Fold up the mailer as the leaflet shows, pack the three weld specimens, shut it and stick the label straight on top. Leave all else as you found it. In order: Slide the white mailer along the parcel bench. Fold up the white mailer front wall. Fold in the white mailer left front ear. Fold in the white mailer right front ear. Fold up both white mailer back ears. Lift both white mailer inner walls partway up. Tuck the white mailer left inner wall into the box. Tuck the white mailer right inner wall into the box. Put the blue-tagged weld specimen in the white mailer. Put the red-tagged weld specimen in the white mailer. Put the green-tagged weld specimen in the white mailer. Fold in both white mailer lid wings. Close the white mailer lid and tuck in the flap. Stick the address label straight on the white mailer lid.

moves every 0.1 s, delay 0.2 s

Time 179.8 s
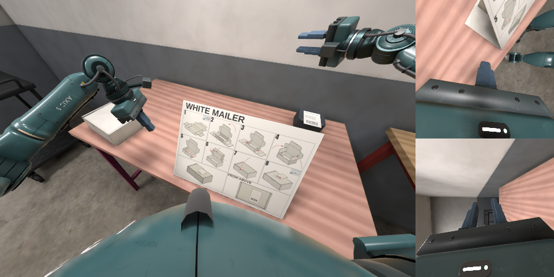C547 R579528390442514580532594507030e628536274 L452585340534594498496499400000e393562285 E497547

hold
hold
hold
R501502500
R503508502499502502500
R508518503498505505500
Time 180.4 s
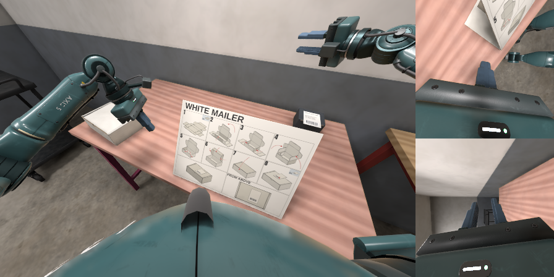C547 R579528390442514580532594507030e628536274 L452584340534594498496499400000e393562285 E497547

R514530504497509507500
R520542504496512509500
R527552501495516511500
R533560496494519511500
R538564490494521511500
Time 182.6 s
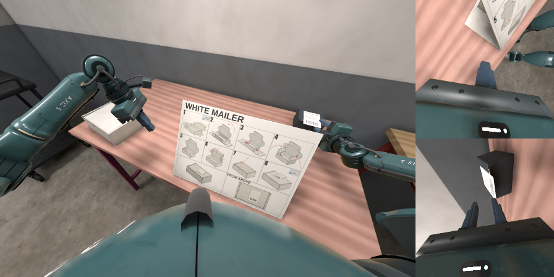C547 R624599367517524596488597478030e635545254 L452585340534594498496499400000e393562285 E497547

hold
R500503501
R502515508
R503526515
R505524518e492522517
R507513517e493518513
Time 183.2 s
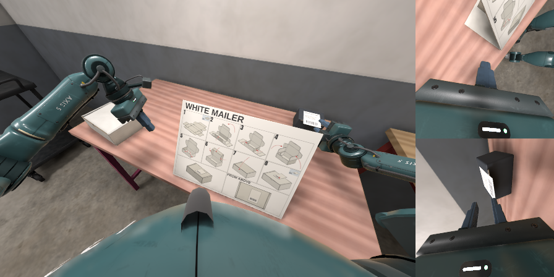C547 R625600368517524596488597478030e634547256 L452584340534594498496500400000e393562285 E497547

R507506514e495509510
R506501512500500500497
R503499507500500499496
R501498502500500500497
R500498500
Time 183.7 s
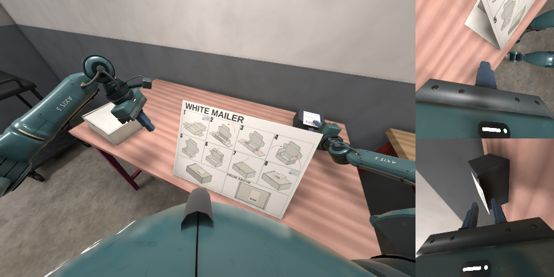C547 R628609377517524596488597478030e631554263 L452585340534594498496500400000e393562285 E497547

R500498500500500500497
hold
R500500500500500500497
R500500500
R500500500500500500497
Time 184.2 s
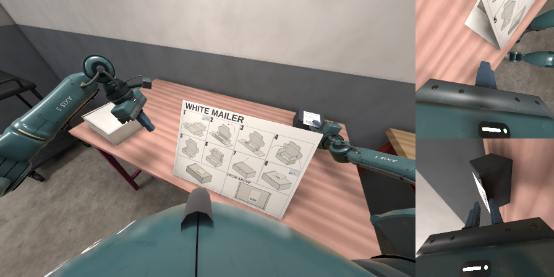C547 R628608378517524596488597478021e631554263 L452585340534594498496499400000e393562285 E497547

hold
R500500500500500500497
hold
R500500500500500500497
hold
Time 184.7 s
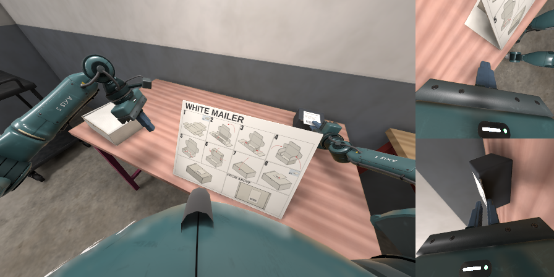C547 R628608378517524596488597478012e631554263 L452585340534594498496499400000e393562285 E497547

R500500500500500500497
hold
R500498500
R500485499
R499469497
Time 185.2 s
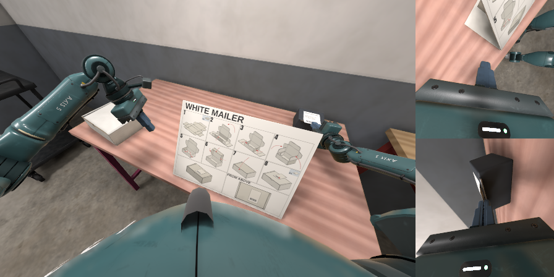C547 R628608378517524596488597478001e631554263 L452585340534594498496499400000e393562285 E497547

R499462495
R497460494
R488455494
R479449494
R474446494
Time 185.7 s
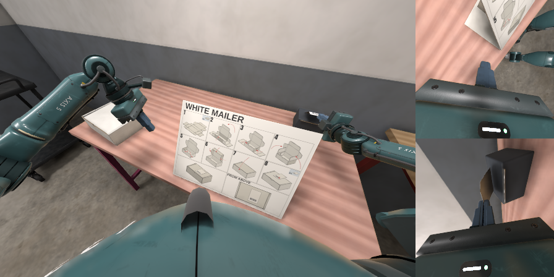C547 R628592376517524596488597478000e634546257 L452585340534594498496499400000e393562285 E497547

R473446494
R473447494
R473448494
R474447494
R474447494
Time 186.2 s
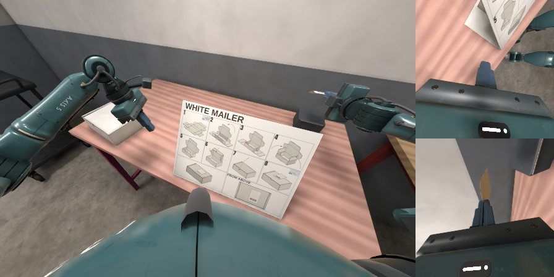C547 R614563372517524596488597478000e636539251 L452585340534594498496499400000e393562285 E497547

R475451494
R478457495
R487474497
hold
hold
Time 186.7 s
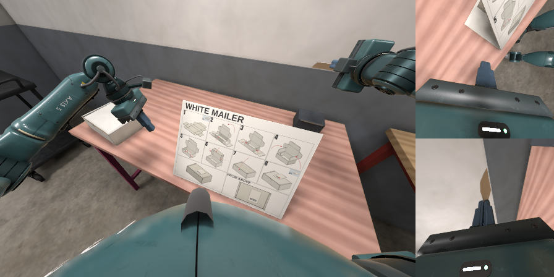C547 R600536368517524596489597477000e635538256 L452585340534594498496499400000e393562285 E497547

hold
hold
hold
hold
hold
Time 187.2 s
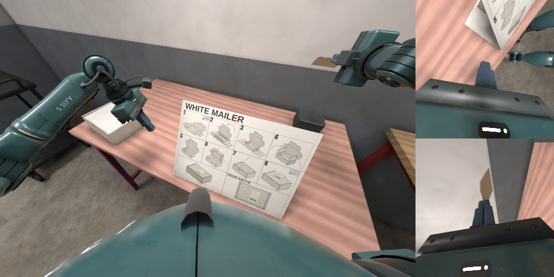C547 R599534368517524596488597478000e635538257 L452585340534594498496499400000e393562285 E497547

hold
hold
B500502499
B500504499
B501506498
B501508497
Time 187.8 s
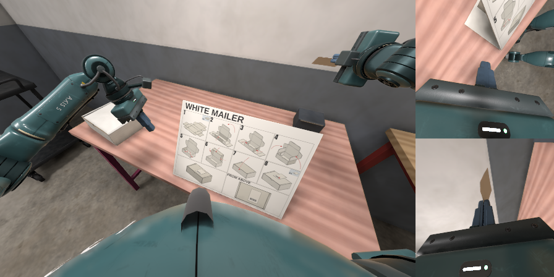C547 R599534368517524596488597478000e634538257 L452585340534594498496499400000e393562285 E497547

B501510496
R500500500 B501512495
B501514494
B501516494
B501518494
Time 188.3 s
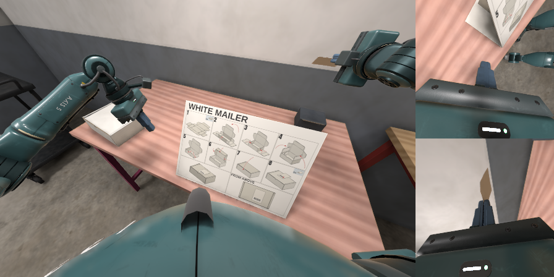C547 R599534368517524596488597478000e635538257 L452585340534594498496499400000e393562285 E497547

B502520493
B502522492
B502523491
B502524490
B502526490
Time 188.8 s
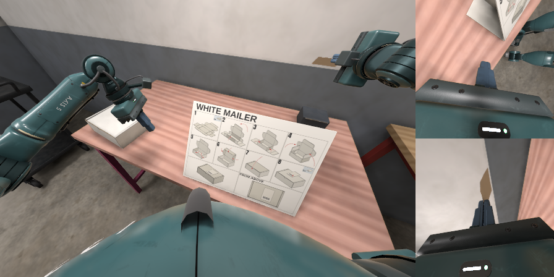C547 R600534368517524596488597478000e635538257 L452585340534594498496499400000e393562285 E497547

B502528489
B503529489
B503531488
B503532488
B503533487
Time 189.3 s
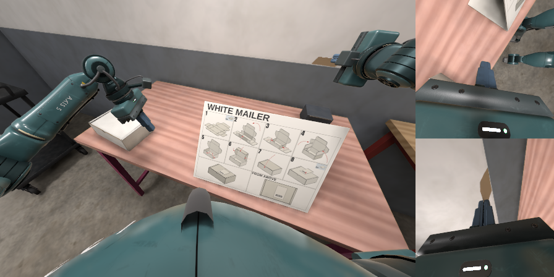C547 R600534368517524596488597478000e633538256 L452585340534594498496499400000e392562286 E497547

B503534487
B503535487
B503536486
B503537486
B503538486
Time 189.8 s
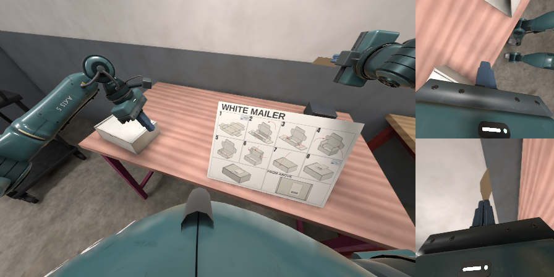C547 R600534368517524596488597478000e635538257 L452585340534594498496499400000e393562285 E497547

B503538485
B504539485
B504539485
B504540485
B503540485
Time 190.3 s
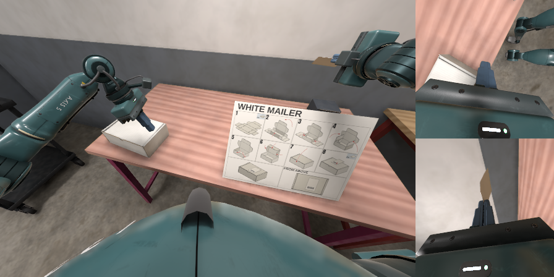C547 R600534368517524596488597478000e633538256 L452585340534594498496499400000e391562286 E497547

B503540484
B504539484
B504539485
B503540485
B503540485
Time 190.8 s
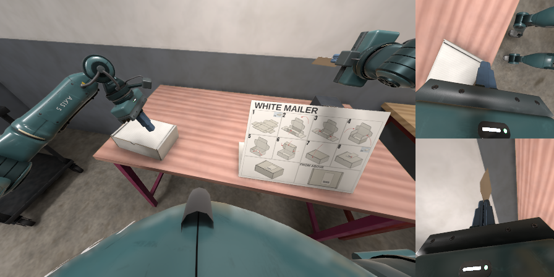C547 R600534368517524596488597478000e635538257 L452585340534594498496500400000e393562285 E497547

B504539485
B504538486
B503537486
B503537486
B503536486
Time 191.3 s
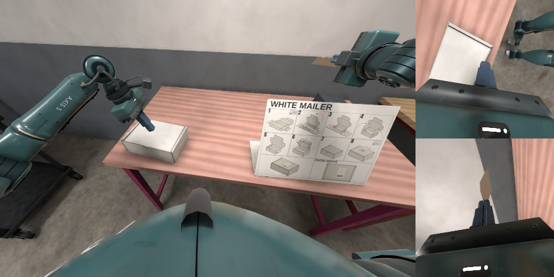C547 R600534368517524596488597478000e635538257 L452585340534594498496499400000e393562285 E497547

B503535486
B503534487
B503534487
B503532488
B503531488
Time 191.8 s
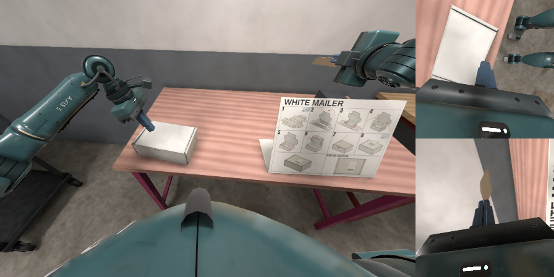C547 R600534368517524596488597478000e633538256 L452585340534594498496499400000e391562286 E497547

B503529489
B502528489
B502526490
B502525490
B502523491
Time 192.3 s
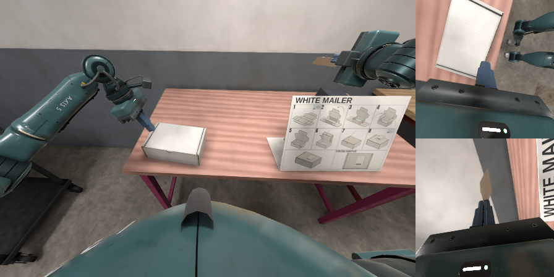C547 R600534368517524596488597478000e635538257 L452585340534594498496499400000e393562285 E497547

B502521492
B502520493
B501518493
B501516494
B501514495
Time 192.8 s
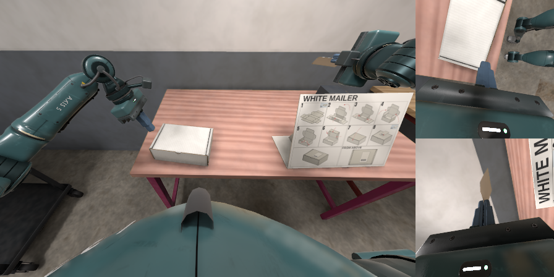C547 R600534368517524596488597478000e635538257 L452585340534594498496499400000e393562285 E497547

B501512495
B501510496
B501508497
B500506498
B500504498
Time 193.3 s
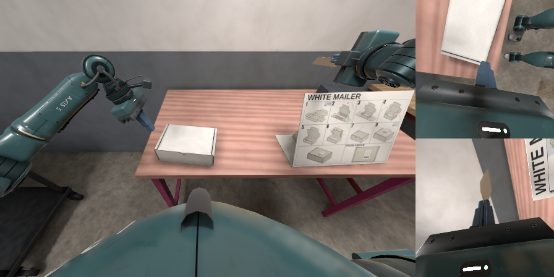C547 R600534368517524596488597478000e635538257 L452585340534594498496499400000e393562285 E497547

hold
hold
R497501500
R480503496500498500500
R461505493500497500500
